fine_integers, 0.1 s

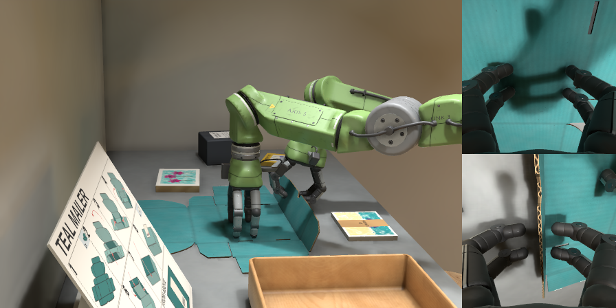R 515 -112 31, 26 9 -96, 91 31 27, 30, tips 18 -23 130, 18 23 130, -18 23 130, -18 -23 131. L 598 38 16, 2 0 -100, -32 95 -1, 68, tips 18 42 145, 18 -42 145, -18 -43 145, -18 43 145. Base. Camera 353 1311 517, 20 -94 -26, -98 -21 2
51532,-11158,3132,17298,24034,3333,2956,1800,-2287,13033,1842,2269,13050,-1842,2276,13048,-1842,-2271,13085,59828,3778,1613,-5039,30843,-43,6823,1812,4219,14514,1842,-4205,14499,-1842,-4316,14541,-1842,4347,14516,0,0,0

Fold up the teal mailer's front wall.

52180,-11313,2983,16608,23661,4488,1968,1799,-1798,13033,1842,1772,13049,-1842,1780,13047,-1842,-1780,13085,59799,4106,-263,-5455,30950,6,7630,1812,4319,14512,1842,-4908,14598,-1842,-4287,14551,-1842,4354,14656,8,-13,-4
